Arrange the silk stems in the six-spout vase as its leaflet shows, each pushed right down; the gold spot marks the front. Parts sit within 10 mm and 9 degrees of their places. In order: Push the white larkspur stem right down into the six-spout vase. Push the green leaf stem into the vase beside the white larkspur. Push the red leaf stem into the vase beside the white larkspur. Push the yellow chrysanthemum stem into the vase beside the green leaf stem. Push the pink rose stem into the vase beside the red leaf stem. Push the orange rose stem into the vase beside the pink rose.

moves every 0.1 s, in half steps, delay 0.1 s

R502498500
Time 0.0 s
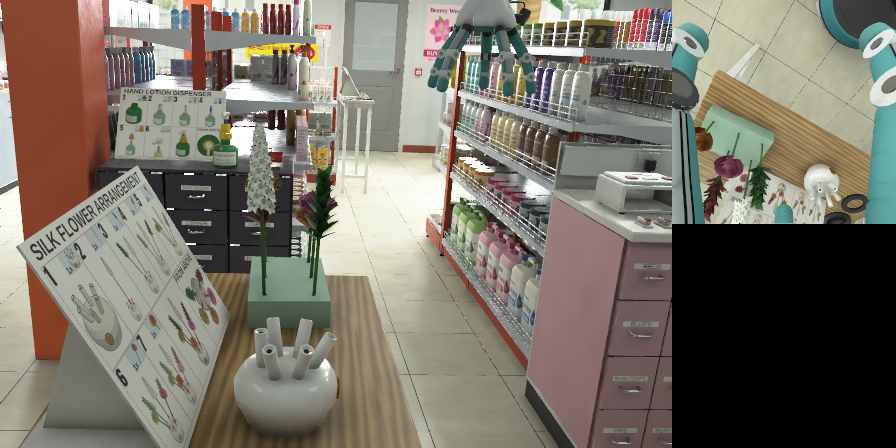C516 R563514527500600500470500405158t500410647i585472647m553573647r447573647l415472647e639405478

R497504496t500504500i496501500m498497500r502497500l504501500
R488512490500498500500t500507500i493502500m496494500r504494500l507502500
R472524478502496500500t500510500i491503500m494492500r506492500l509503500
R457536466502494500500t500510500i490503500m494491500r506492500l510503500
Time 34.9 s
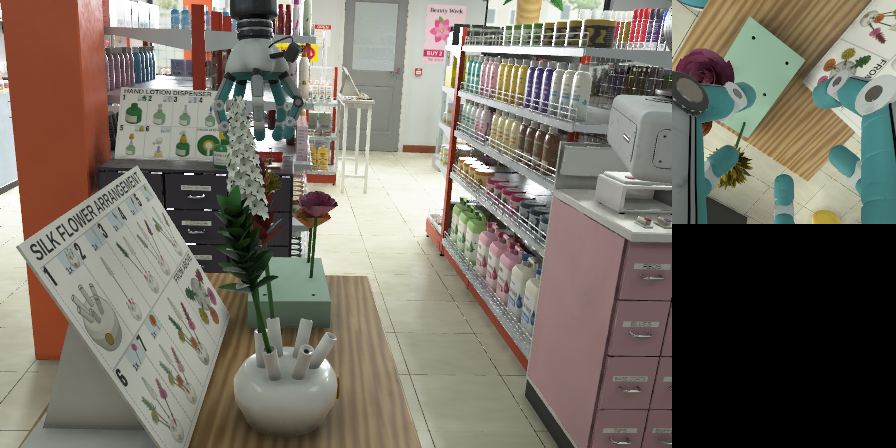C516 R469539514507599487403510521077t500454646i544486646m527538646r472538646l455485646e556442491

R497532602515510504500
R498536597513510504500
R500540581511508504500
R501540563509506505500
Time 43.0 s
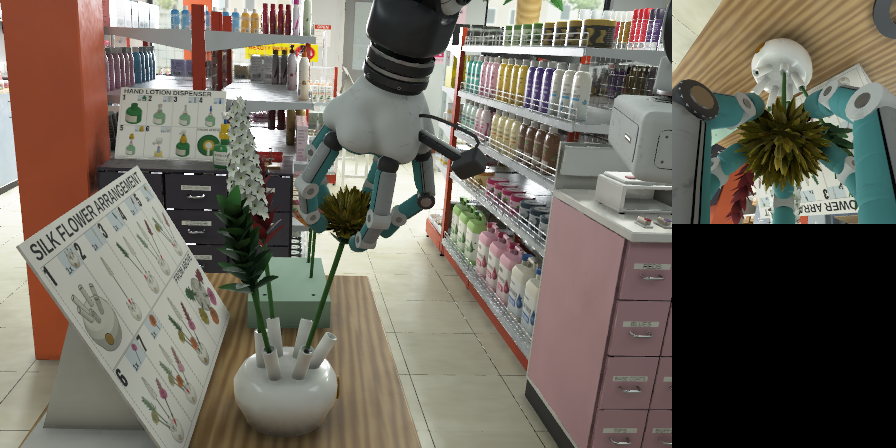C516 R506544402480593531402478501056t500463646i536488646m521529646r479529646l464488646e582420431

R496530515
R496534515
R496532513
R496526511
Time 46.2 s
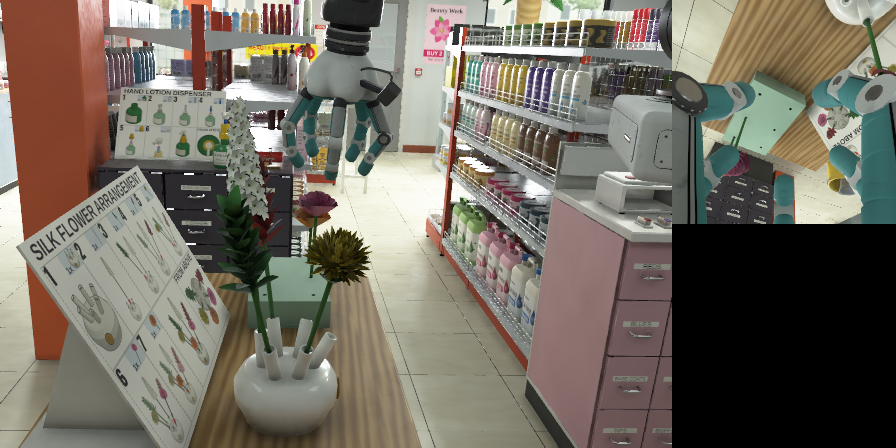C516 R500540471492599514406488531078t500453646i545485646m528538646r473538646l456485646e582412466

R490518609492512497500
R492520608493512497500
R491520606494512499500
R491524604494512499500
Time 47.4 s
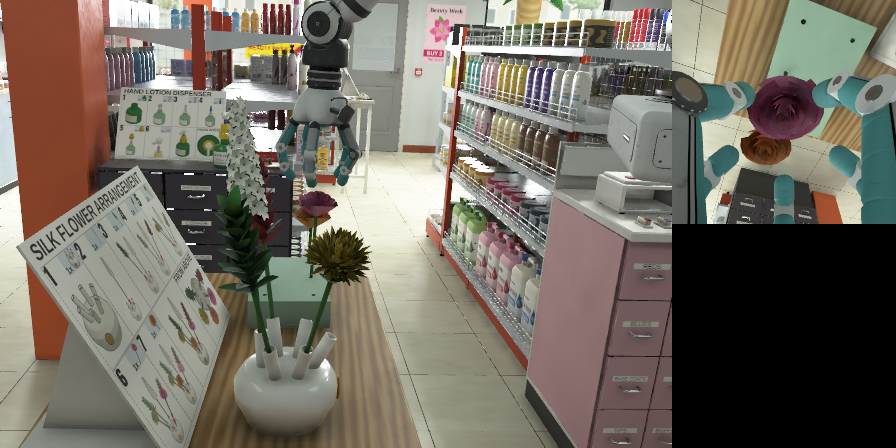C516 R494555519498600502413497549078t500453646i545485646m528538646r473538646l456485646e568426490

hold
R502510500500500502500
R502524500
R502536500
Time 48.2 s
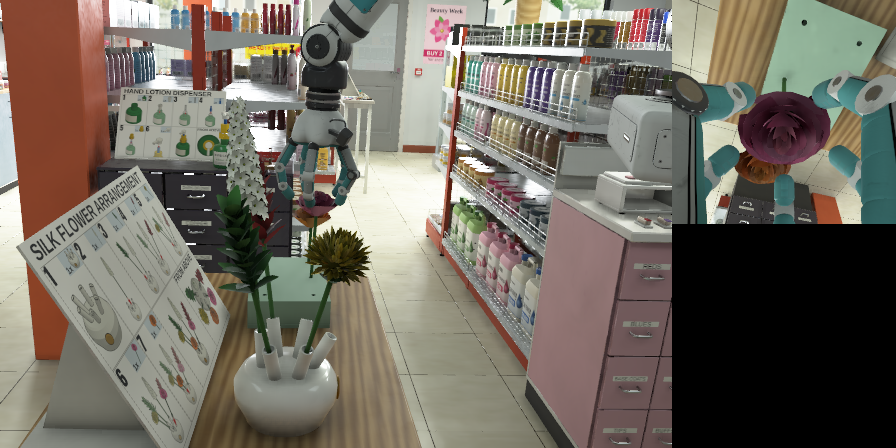C516 R494565519497600502413496549074t500455646i543486646m526536646r474536646l457486646e564431491

R504502501t500504500i495501500m497496500r502496500l504502500
Rt500504500i496501500m497496500r502496500l504502500
Rt500504500i496502500m497496500r502496500l504501500
Rt500504500i496502500m497496500r503497500l504501500
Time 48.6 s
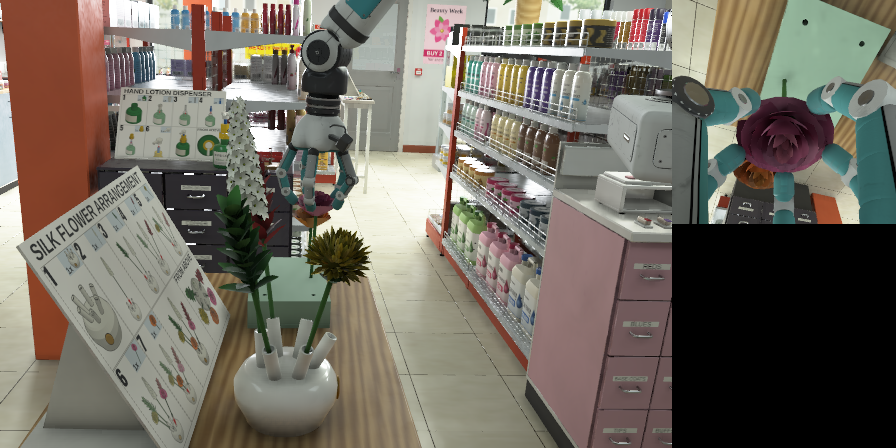C516 R494566519497600502413496549064t500460646i538487646m523532646r477532646l462488646e564432491

Rt500499500i496502500m501500500r503497500l504501500
Ri501500500m501500500r503497500l499500500
Ri501499500r503496500
Rt500504499i494502498m496495498r502497498l505501498
Rt500510498i486504496m492489496r506491496l512504496
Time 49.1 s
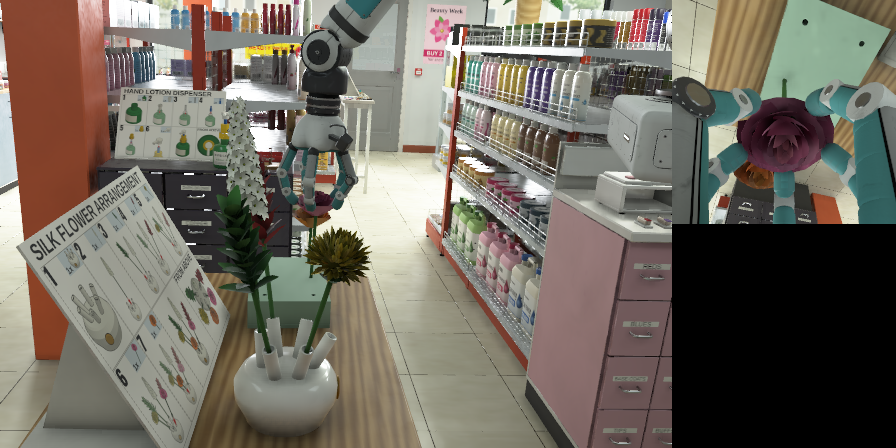C516 R494566519497600502413496549061t500459646i538488647m523532647r480528647l462488646e564432491

R502496500t500515496i480507493m488484493r510486493l519506494
R502484500i480506493m489484493l518506494
R504468499r510486493
R506448499m490484493
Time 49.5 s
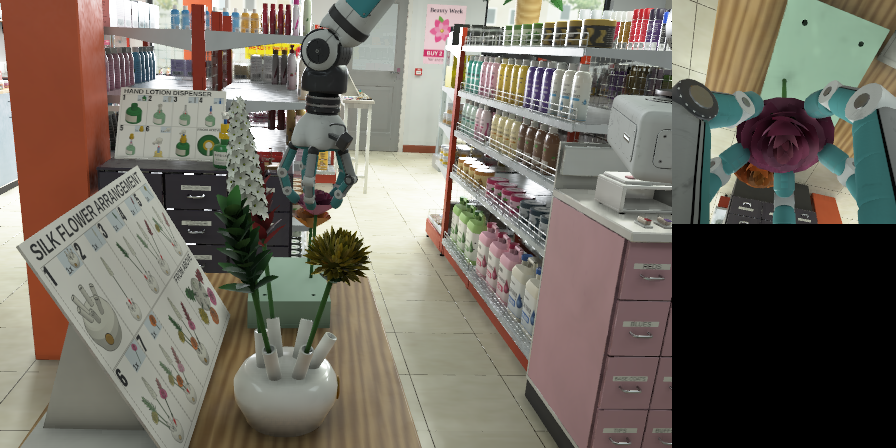C516 R494564519497600502413496549057t500462646i536489646m521531646r480528646l465489646e565430491

R504430497
R505418491498500502500
R508416483496498503500
R514426459492494503500
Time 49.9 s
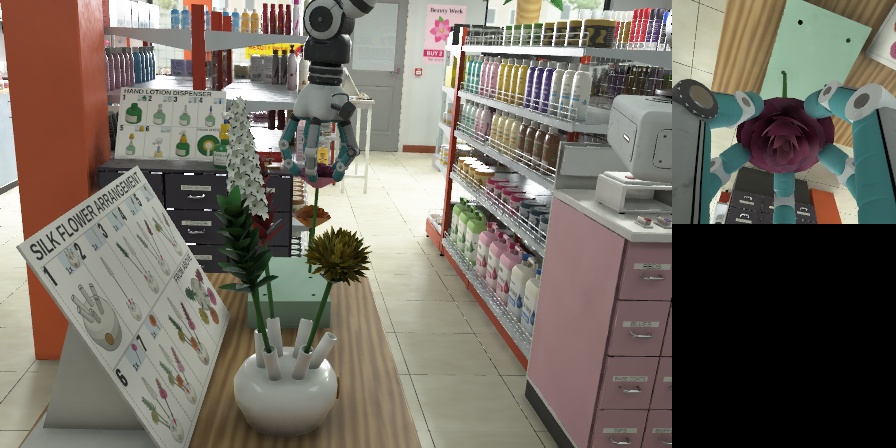C516 R495549517496600502413495549057t500462646i536489646m521530646r480527646l465489646e573421487

R517440437486492504500
R520456418483488507500
R522468406483486507500
R522476402481486509500
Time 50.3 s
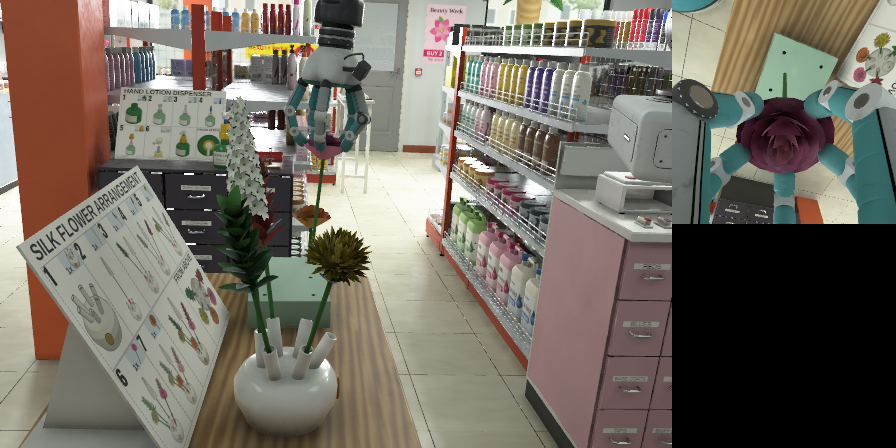C516 R498537502492599492410496543057t500462646i536489646m521530646r481527646l465489646e582413481

R522480400481486509500
R522484400481488509500
R522488400481488511500m491484494l517507494
R520494402483488511500
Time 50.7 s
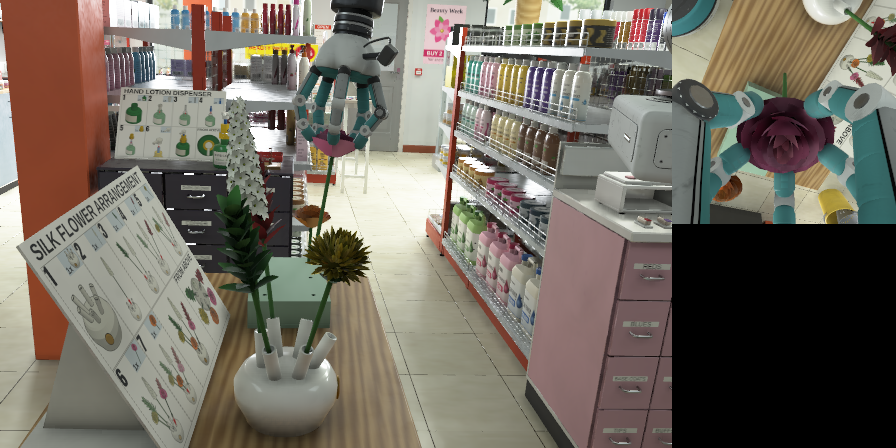C516 R502533479487597478406495534057t500462646i536489646m521530646r481527646l465489646e589408475

R517500409485488508500
R511512426487490506500
R506522447491494505500
R502522469
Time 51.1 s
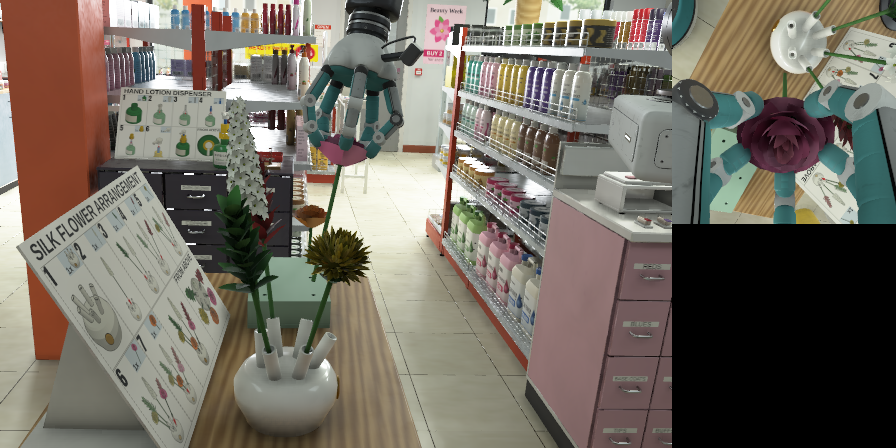C516 R505535460483593468404492527057t500462646i536488647m522530646r481528646l465489646e590408471

R500516488
R502508498
hold
R504498501498498500500i481507493r508486494
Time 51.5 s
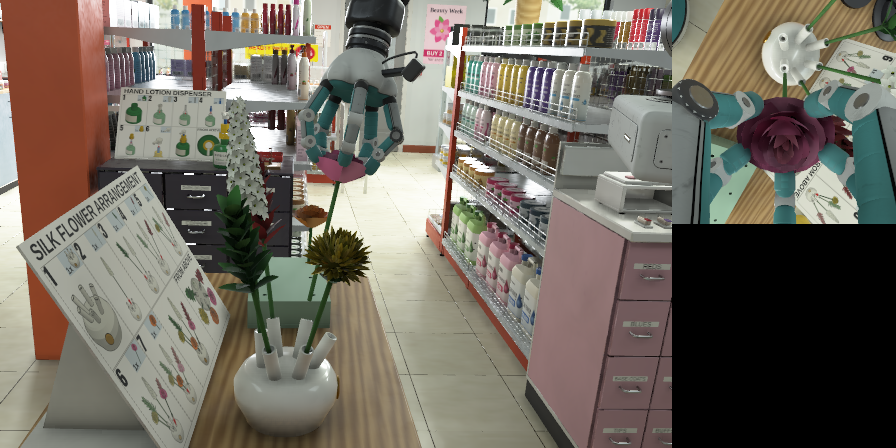C516 R504538457483593467404492527057t500462646i536488647m522530646r481528646l465489646e588409471

hold
hold
R502506498
R499514494
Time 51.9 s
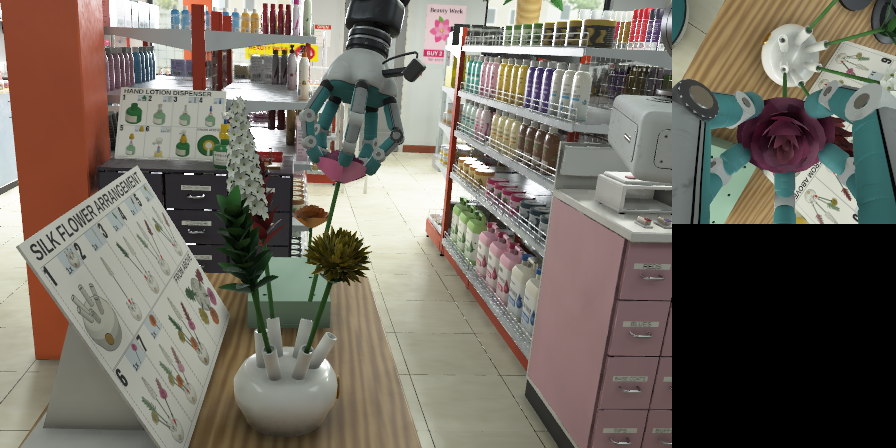C516 R504538457483592466404492526057t500462646i536489647m522530646r481528646l465489646e587409471

R497518494502500500500
R497518494
R499520494
R501520494
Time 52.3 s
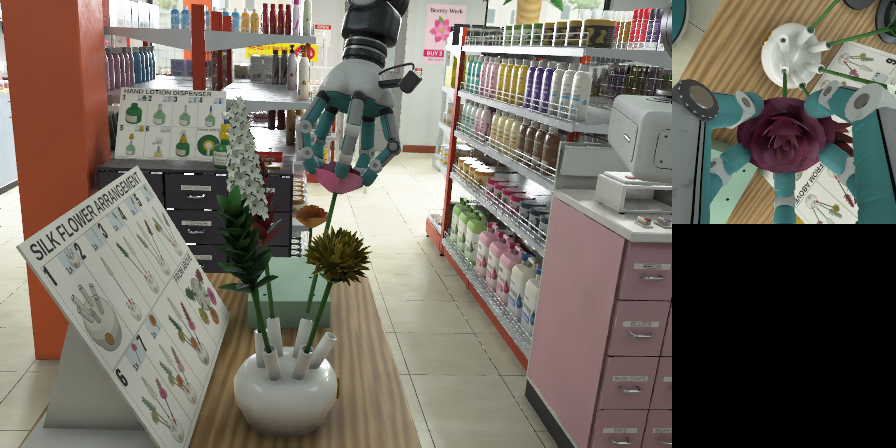C516 R503543455483593467404492526057t500462646i536489647m522530646r481528646l465489646e584411470

R499524492
R496532488
R494534489
R497532490
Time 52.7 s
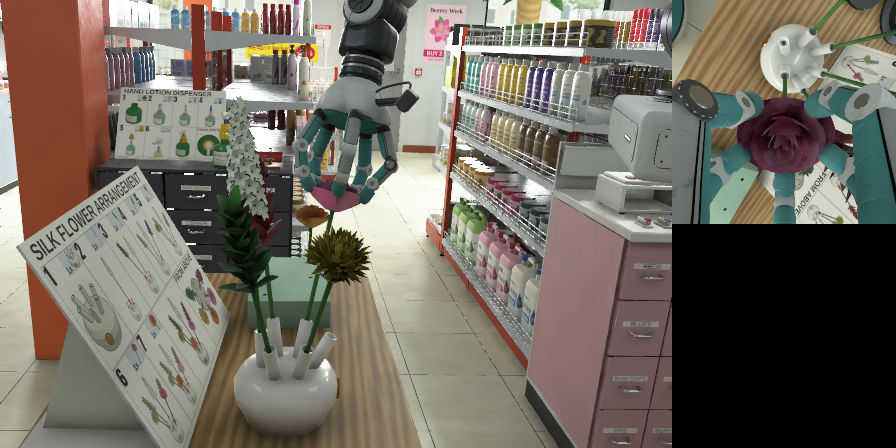C516 R502549453483593467404492526057t500462646i536489646m522530646r481528646l465489646e578414470

R499526492
R499520494
R502510498
hold
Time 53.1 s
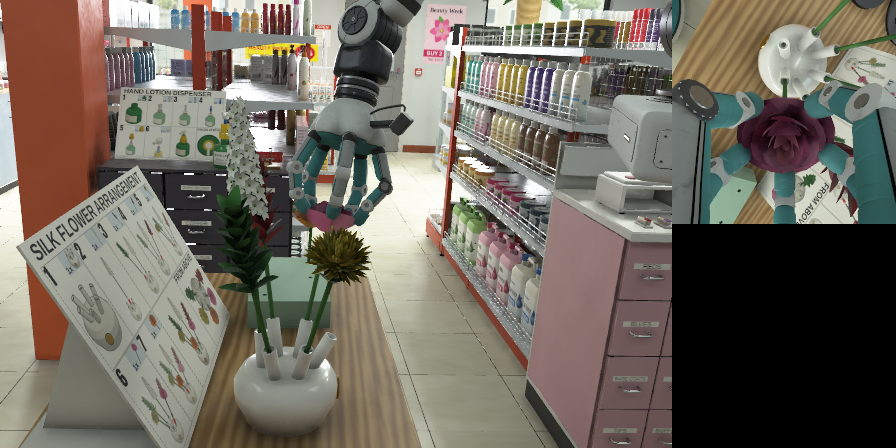C516 R501554451483593466404492526057t500462646i536489646m522530646r481528646l465489646e575416469

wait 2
R502502500t500507498i490504497m495492497r504493498l508504497
R502500500t500499500i499500500m500499500r500499500l501500500
Ri501500500m501500500r500501500l499500500
R504496501t500499500m501500500
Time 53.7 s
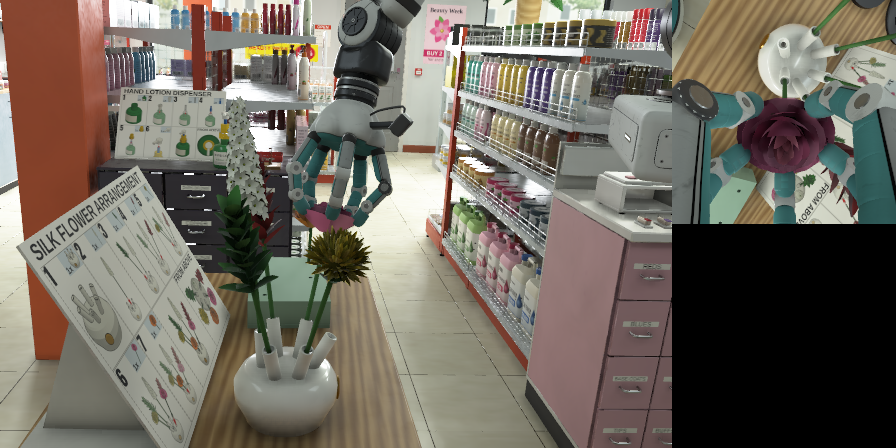C516 R501554451483593466404492526059t500461646i537488647m522531646r480528646l464489646e575416469

R507484507m500501500r500501500l499500500
R510466513t500499500i501500500m500501500r499501500
R514448524t500495500i505498500m503504500r496504500l495498500
R513438536502502500500t500491500i508497500m505506500r492509500l493497500
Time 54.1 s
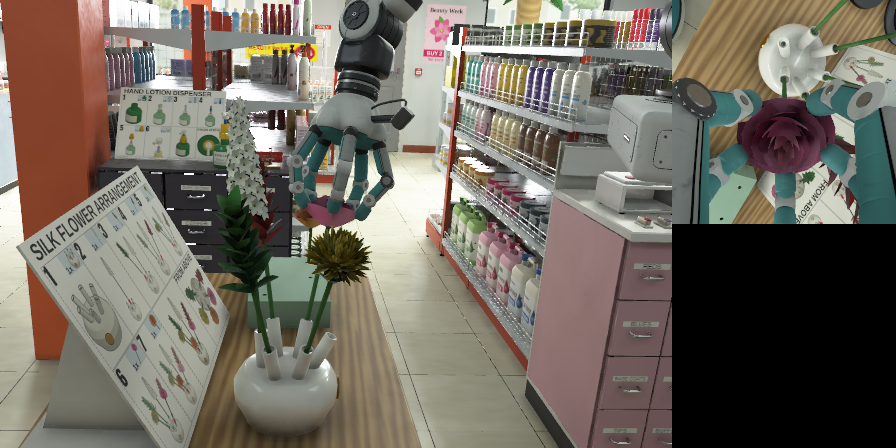C516 R502550453483593467404492526062t500460646i538488647m523533647r480530646l463489646e580413470

R507446560504502497500t500493500i506497500r493507500l493497500
R502466579507504495500t500497500i503499500m503503500
R494486596509504495500
R491502604511506494500t500501500
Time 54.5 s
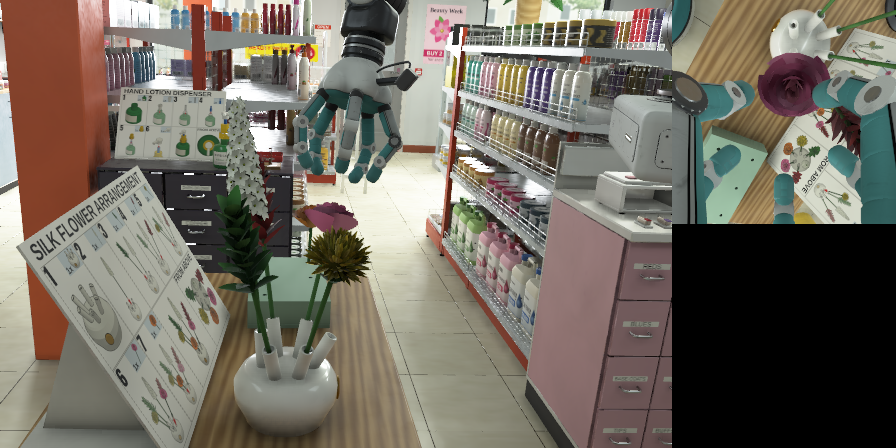C516 R503540467484594471404493528078t500452646i545485647m527538647r473537646l456486646e585411475

R488512607513506494500
R488520607515506494500
R487524605516506496500
R487526605514506496500
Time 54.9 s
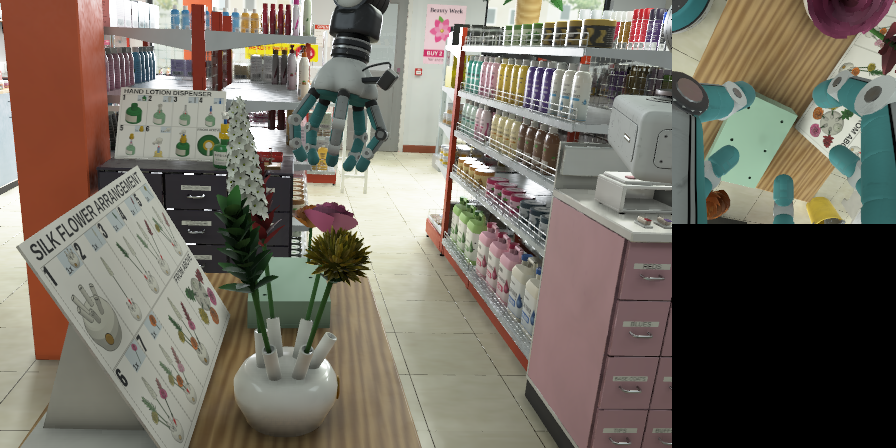C516 R500544490488597480405494532078t500453646i545486647m528538647r472537646l456486646e579415482

R485530603514506496500
R485532603516506496500
R487534601516506496500
R487536601516506496500
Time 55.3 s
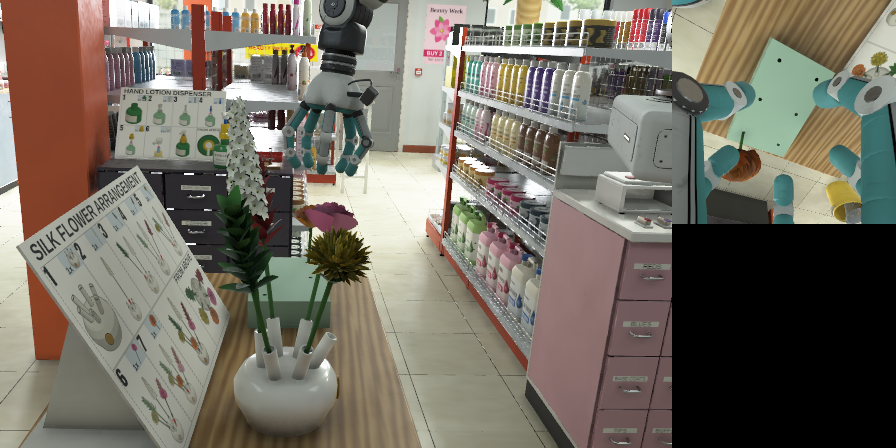C516 R496551514490599490407494535078t500453646i545486647m528538647r472537646l456486646e573423491

R486542599514506498500
R486544595514506498500
R488546581514506496500
R491546560510504499500
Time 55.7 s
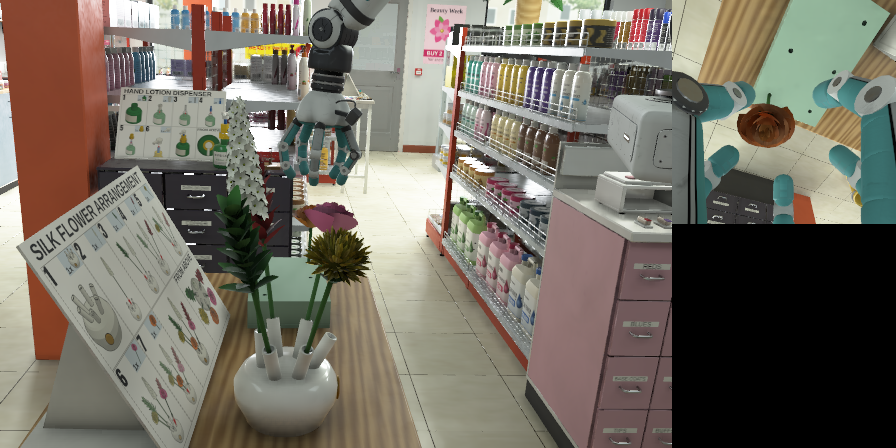C516 R493560535493600500408494539078t500453646i545486647m528538647r472538646l456486646e566434499

R495538535506502501500
R498528516504502499500
R501514504
hold
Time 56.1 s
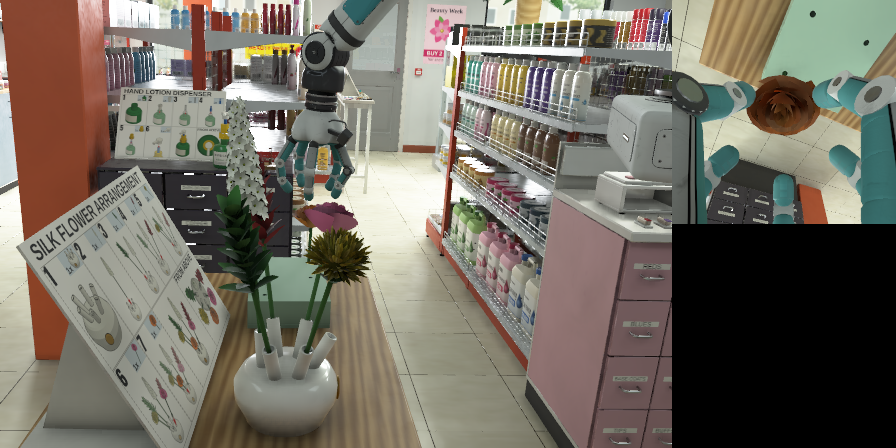C516 R492568542495600504409494540078t500453646i545486647m528538647r472538646l456486646e563439502

hold
hold
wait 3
R502498498
hold
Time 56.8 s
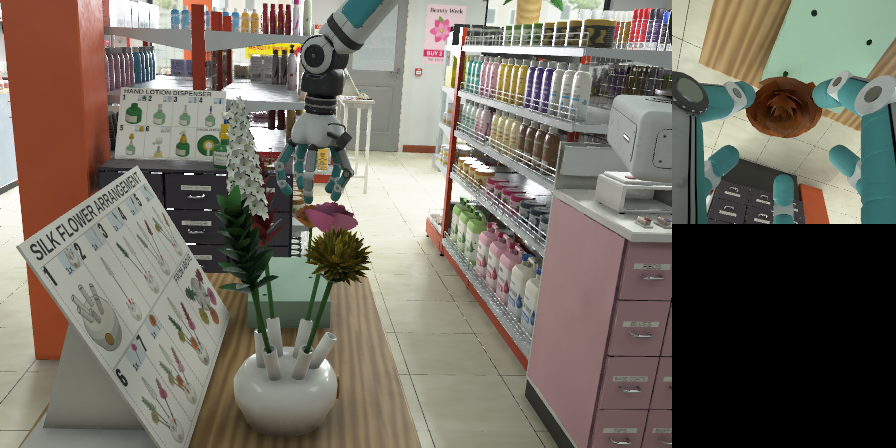C516 R491568542495600504409493540078t500453646i545486647m528538647r472538646l456486646e563439502

hold
hold
R502510502
R502524502
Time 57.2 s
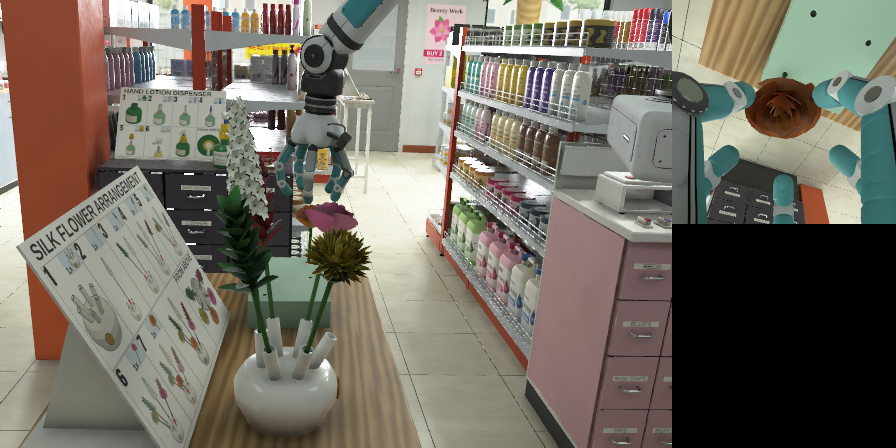C516 R491569542494600504409493540078t500453646i545486647m528538647r472538646l456486646e563439502

R502536502
R502542500498500502500t500501500i498500500m499499500r501499500l501500500
R502536500t500505500i495501500m497496500r503497500l504501500
R504524499
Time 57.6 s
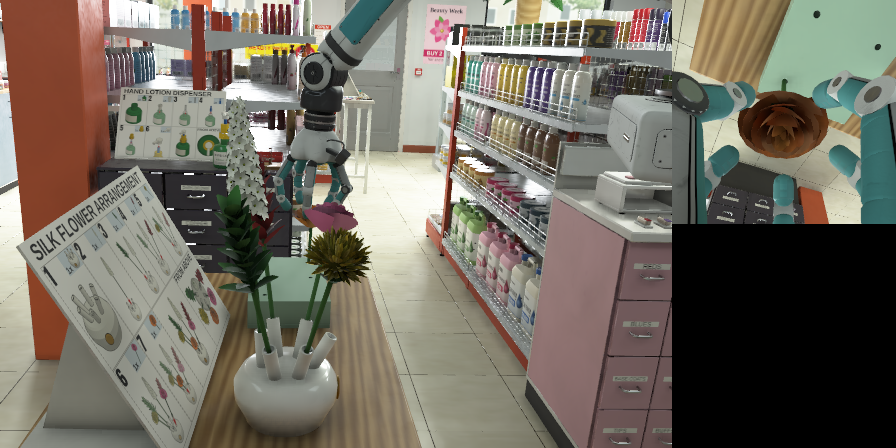C516 R491578542494600504409493540076t500454646i543486647m527537647r473537646l456486646e560445504

Rt500505500i495502500m497496500r503497500l504501500
Rt500505500i495502500m497496500r502497500l504501500
R502498500t500505500i495502500m497496500r502497500l504501500
Rt500505500i495502500m497496500r502497500l504502500
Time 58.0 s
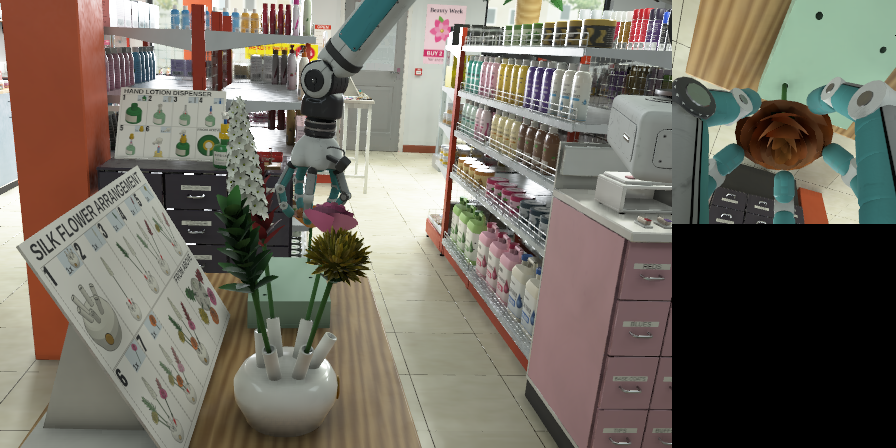C516 R491579542494600504409493540064t500461646i537488647m523532647r476533646l461487646e560445504

Rt500505500i495502499m497496500r502497500l504502500
Rt500499500i499500499m500500499r502497500l499500500
Rr502497501
Rt500502499i497500499m498498499r500499500l502500499
Rt500508498i490503498m494492498r504494498l510503498
Rt500513496i483505494m490486495r508489494l516505495
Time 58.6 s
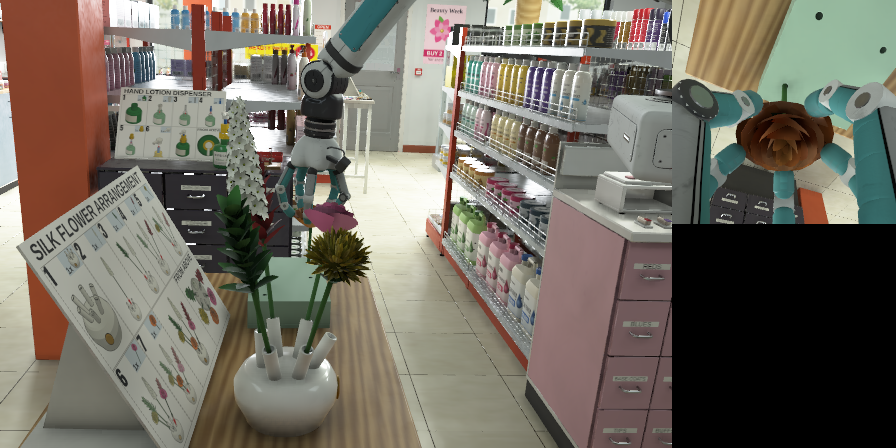C516 R491579542494600504409493540059t500463646i535489647m522531646r478530646l463488646e560445504

R502496500t500515495i480506492m488483493r511485493l519507493
R502484502
R503466504
R505446503
R504430501m488484493
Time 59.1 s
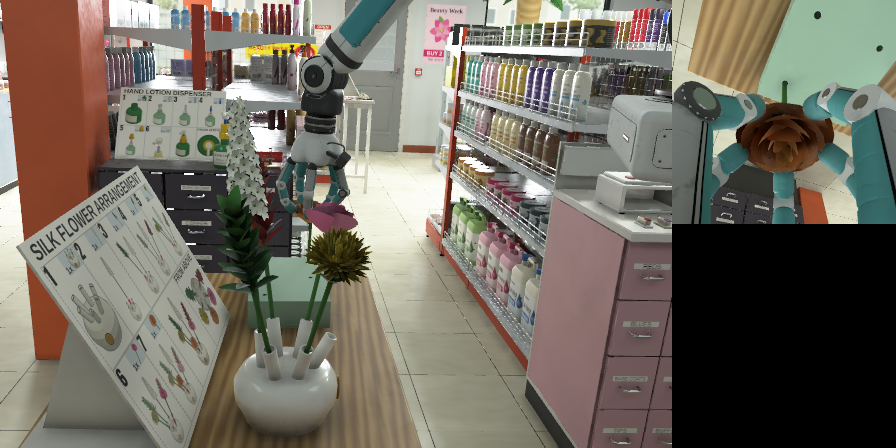C516 R491574542494600504409493540057t500464646i534489646m522530646r478529646l463488646e562441503

R506426497502500500500
R508430487504498501500
R516440459507498503500
R527448433509498507500
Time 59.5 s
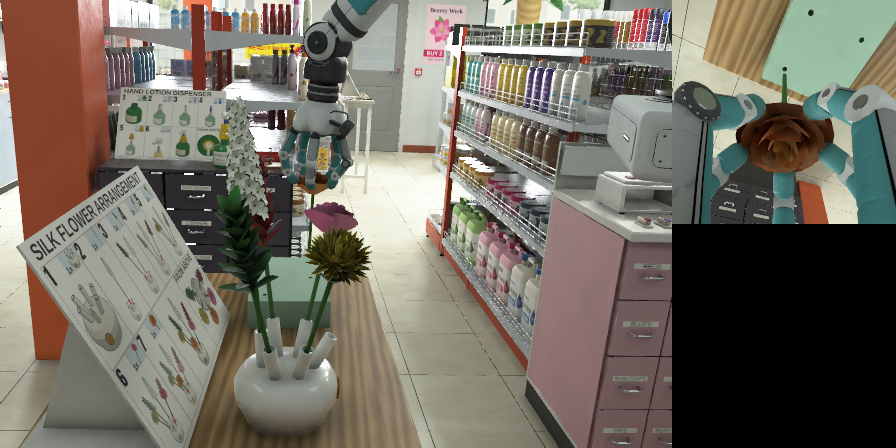C516 R492559540492600506409491539057t500464646i534489646m522530646r478529646l463488646e568430498

R534458414509496509500
R536466404509494509500
R536476402510494511500
R536480402510494511500
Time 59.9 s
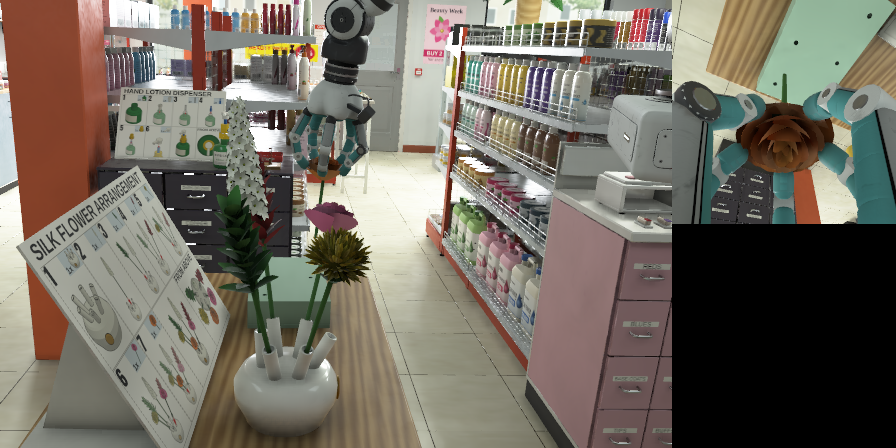C516 R499551521485598513408482535057t500464646i534489646m522530646r478529646l463488646e578417485

R538484401507494509500
R538486401505492509500
R538488401503492510500
R538488401503492510500r511487494l517508494
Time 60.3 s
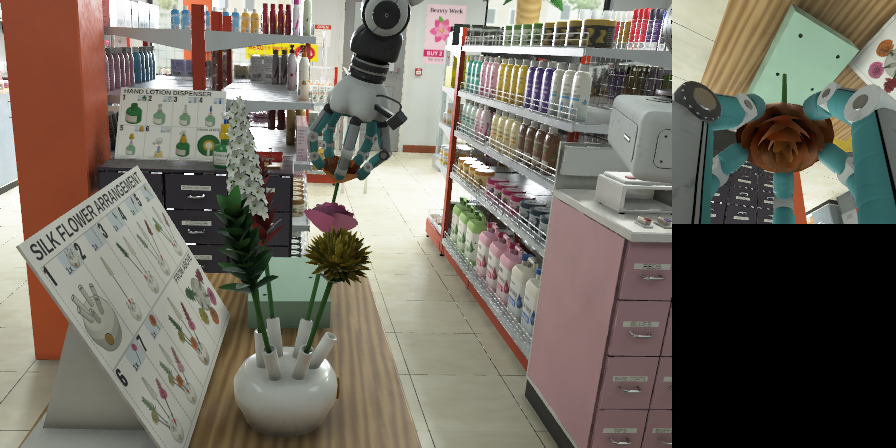C516 R506547499477596518408472529057t500464646i534489646m522530646r478529646l463488646e587409474

R538490401503492510500
R538492401501492510500
R536494402499490510500
R536494404498490510500
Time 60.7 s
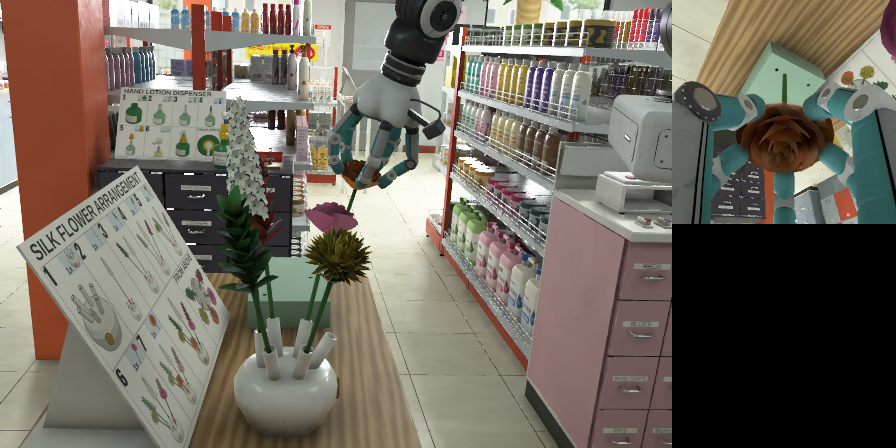C516 R514545477468593519409465522057t500464646i534489646m522530646r479530646l463489646e596405465

R535496406498490510500
R533498408498490510500
R529500411496490511500
R524502416494492511500m487484492
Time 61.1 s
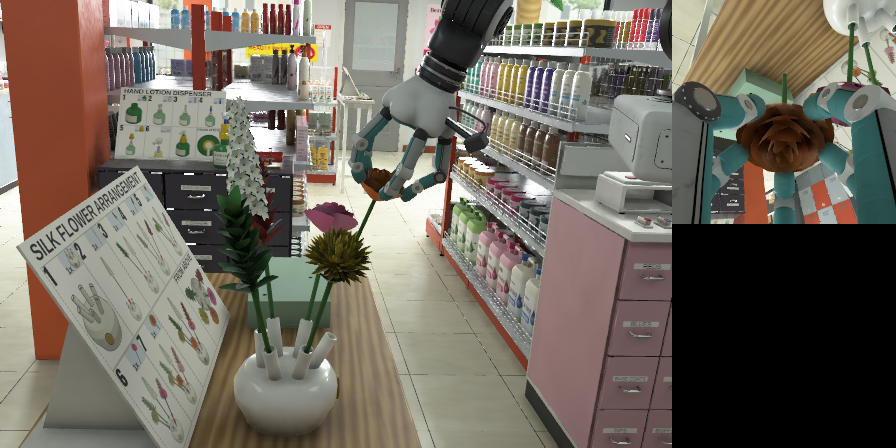C516 R521545456460590515411457515057t500464646i534489646m522530646r479530646l463489646e602403459

R521506422494492511500
R517510427493490509500
R512512433493492509500
R508514444493494509500
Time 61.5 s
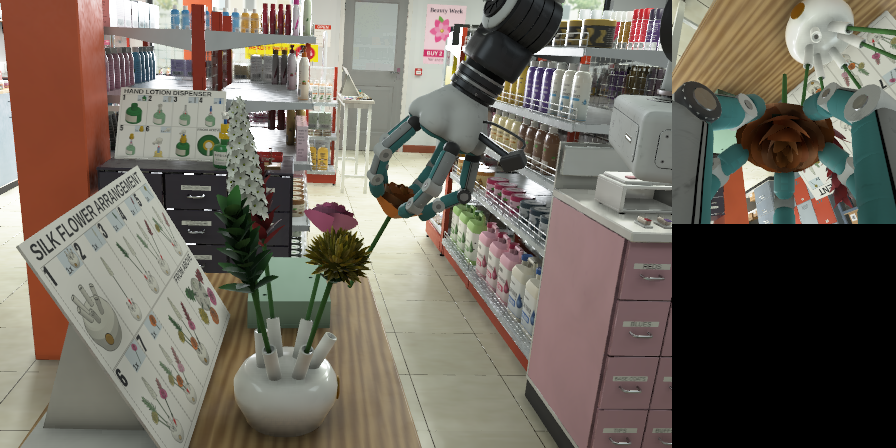C516 R524546438452587509414451511057t500464646i534489646m522530646r479530646l463489646e601404454

R504516459495494507500
R498518474495496505500
R496516486496498503500
R495512495
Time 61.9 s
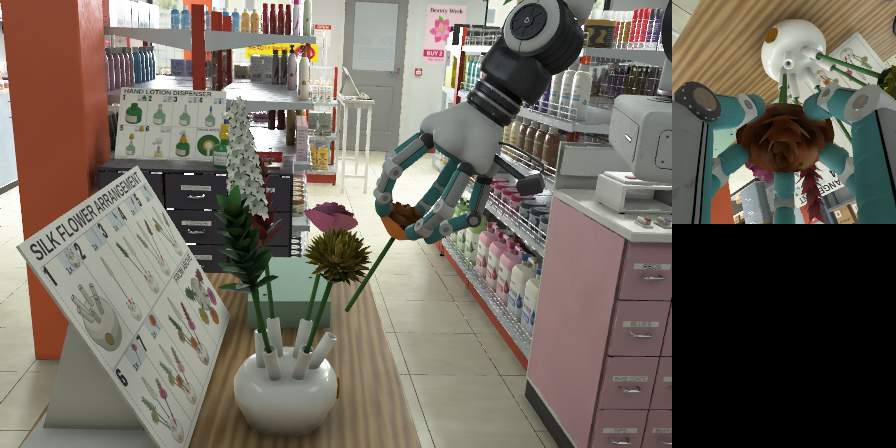C516 R524551430448585504416447510057t500464646i534489646m522530646r479530646l463489646e597406449

hold
R500500502
hold
hold
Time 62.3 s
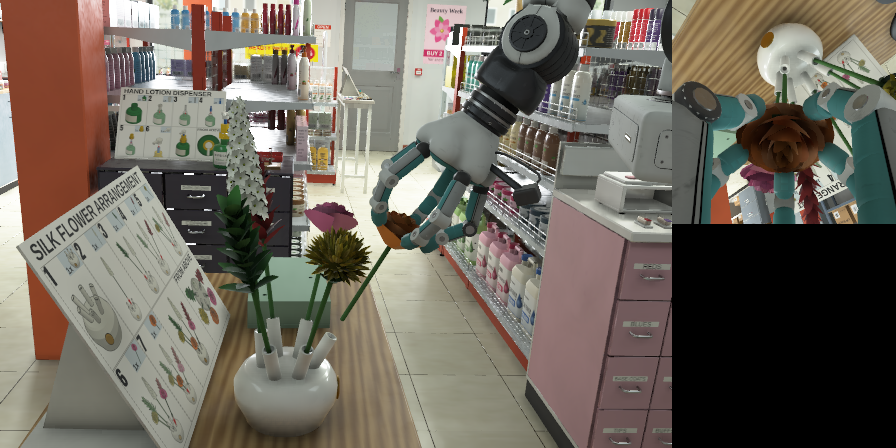C516 R523552429448585504416447510057t500464646i534489646m522530646r479530646l463489646e596407449

hold
hold
R503498504
Rm486485492
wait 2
R496506501500500502500
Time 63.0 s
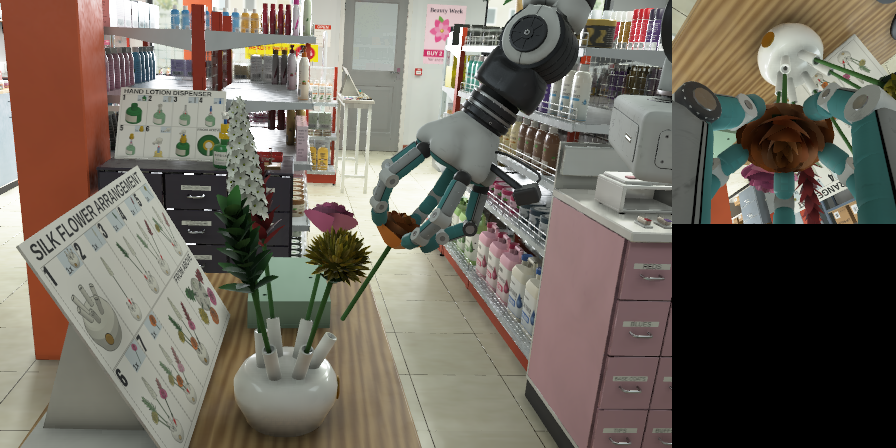C516 R524552429448585504416447510057t500464646i534490646m521530646r479530646l463489646e596407449

R492514501
R490518501
R490518501
R492520501
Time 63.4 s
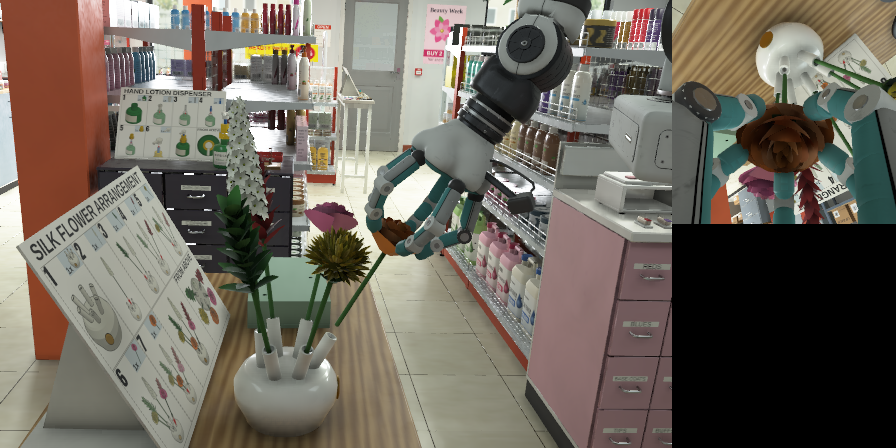C516 R521555429447585504416447510057t500464646i534490646m521530646r479530646l463489646e591410447

R490520501
R488526502
R486530502
R484532500
